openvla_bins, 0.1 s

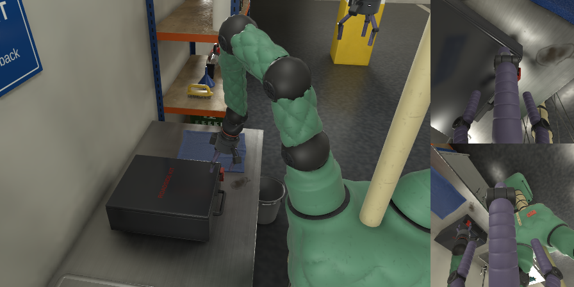R 474 -344 1092, 0 83 56, 99 9 -13, 102. L 15 86 1268, -25 78 58, 62 -34 71, 80. Camera 927, 0 -83 -56

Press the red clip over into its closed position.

129 128 127 128 128 128 255 133 117 118 128 128 127 234
